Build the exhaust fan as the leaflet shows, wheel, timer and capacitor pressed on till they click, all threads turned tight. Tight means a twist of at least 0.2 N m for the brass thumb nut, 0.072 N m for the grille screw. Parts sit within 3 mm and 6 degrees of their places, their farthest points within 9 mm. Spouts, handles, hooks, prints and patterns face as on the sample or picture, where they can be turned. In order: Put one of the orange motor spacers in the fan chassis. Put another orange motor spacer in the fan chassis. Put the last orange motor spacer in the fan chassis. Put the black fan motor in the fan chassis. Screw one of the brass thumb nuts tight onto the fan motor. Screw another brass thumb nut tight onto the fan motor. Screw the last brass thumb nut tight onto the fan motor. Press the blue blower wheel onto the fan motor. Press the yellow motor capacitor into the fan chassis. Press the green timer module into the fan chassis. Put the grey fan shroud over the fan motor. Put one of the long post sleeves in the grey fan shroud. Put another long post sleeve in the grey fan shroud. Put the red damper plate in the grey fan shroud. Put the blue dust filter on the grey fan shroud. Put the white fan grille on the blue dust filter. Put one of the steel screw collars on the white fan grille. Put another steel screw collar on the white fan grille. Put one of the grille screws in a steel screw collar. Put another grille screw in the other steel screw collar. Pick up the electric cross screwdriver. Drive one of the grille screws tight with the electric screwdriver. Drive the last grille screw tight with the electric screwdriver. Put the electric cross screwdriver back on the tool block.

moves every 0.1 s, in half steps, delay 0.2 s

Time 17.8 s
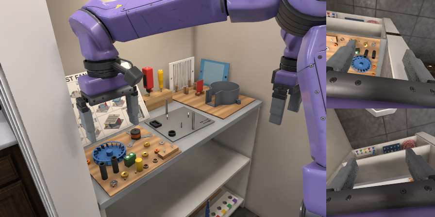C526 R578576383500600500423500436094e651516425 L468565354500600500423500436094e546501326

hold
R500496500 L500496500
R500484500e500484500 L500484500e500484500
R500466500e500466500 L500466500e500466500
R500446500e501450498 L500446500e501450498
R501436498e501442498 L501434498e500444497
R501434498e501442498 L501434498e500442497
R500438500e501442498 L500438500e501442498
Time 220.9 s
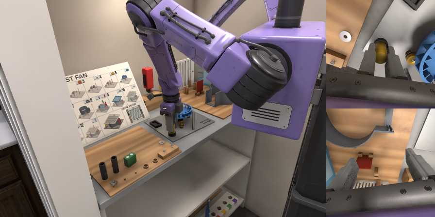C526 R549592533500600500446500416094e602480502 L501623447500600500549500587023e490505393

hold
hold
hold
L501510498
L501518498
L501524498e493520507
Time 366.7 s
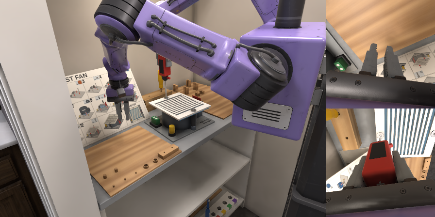C526 R496567495499600499572500430046e570479472 L455601435500600500400500493018e479506365

R502500501501484498500
R502488501
R505476496
R521470478501500498500
R538470453500504500500
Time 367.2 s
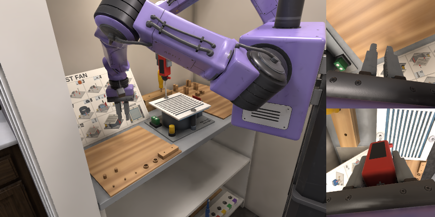C526 R496567495499600499578500438046e571479473 L455601435500600500400500493018e479506365

R558478426500508500500
R572482406500510500500e568460453
R580484395498510499500e580462471
R583486390498510499500e587466498
R585488391498510499500e587476540
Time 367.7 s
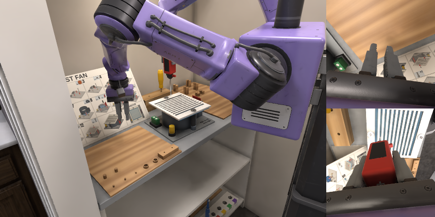C526 R503562486499600499577500436046e578474467 L455601435500600500400500493018e479506365

R583488394498508499500e579486568
R574490403498508499500e563496574
R564496418498508499500e545502561
R543508443e523506543
R526518464500504500500e505506531
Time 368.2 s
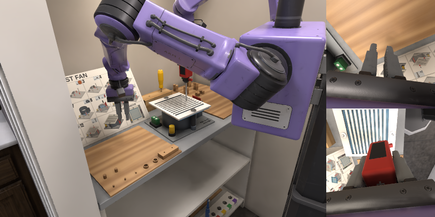C526 R519560464500600499573500431046e595469472 L455601435500600500400500493018e479506366

R512516484
R505510493
hold
hold
hold
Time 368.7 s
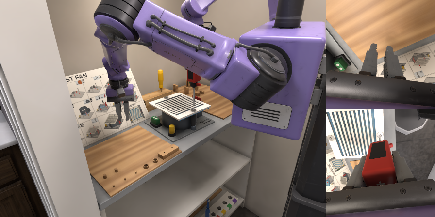C526 R525562457500600499571499429046e597470478 L455601435500600500400500493018e479506365

R501500498
R500508500499500502500
R500518500
R502526501
R503528500
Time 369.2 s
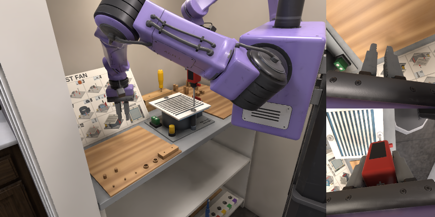C526 R525563457500600499571499429046e597470478 L455601435500600500400500493018e479506366

R501524498
R501522498500500500500
R500518500
R500512503
R500510503
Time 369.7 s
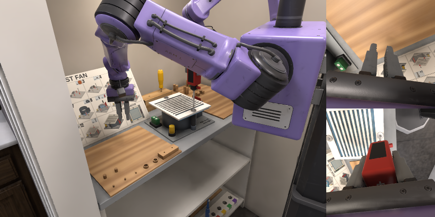C526 R525565456498600500571501429046e596470478 L456601435500600500400500493018e479506366

hold
R502508501
hold
hold
hold
